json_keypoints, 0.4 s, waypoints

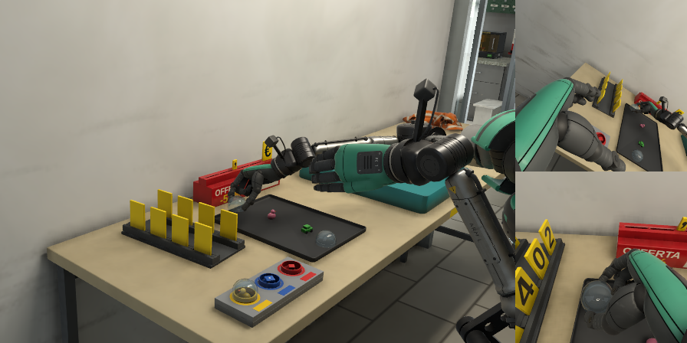R 680 -406 916, 49 34 -81, 58 -82 0, 31, tips 15 14 124, 15 76 125, 6 44 69, -10 40 61, -21 39 55. L 512 88 1190, -13 -89 -43, -99 11 5, 96, tips 15 12 123, 21 -106 124, 4 -106 125, -13 -107 122, -28 -104 102. Base. Camera 748 994 1480, -8 -94 -32, -100 7 5
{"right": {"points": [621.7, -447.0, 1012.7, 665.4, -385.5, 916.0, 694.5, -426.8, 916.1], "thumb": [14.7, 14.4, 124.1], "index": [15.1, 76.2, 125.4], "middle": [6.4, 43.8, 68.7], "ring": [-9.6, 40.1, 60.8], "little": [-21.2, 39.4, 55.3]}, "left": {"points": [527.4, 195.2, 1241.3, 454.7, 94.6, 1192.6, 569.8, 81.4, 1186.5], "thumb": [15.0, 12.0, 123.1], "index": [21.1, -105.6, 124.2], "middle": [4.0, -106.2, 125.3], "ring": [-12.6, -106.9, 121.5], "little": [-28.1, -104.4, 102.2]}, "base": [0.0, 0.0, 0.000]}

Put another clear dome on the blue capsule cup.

{"right": {"points": [617.7, -386.0, 1081.2, 656.1, -323.3, 984.7, 681.4, -349.0, 984.7], "thumb": [15.1, 22.7, 123.4], "index": [15.7, 68.7, 124.6], "middle": [6.4, 43.8, 65.3], "ring": [-9.5, 41.0, 57.6], "little": [-21.3, 40.5, 53.0]}, "left": {"points": [527.2, 195.1, 1241.8, 454.6, 94.5, 1193.0, 569.7, 81.3, 1187.1]}, "base": [0.2, 0.2, 0.000]}
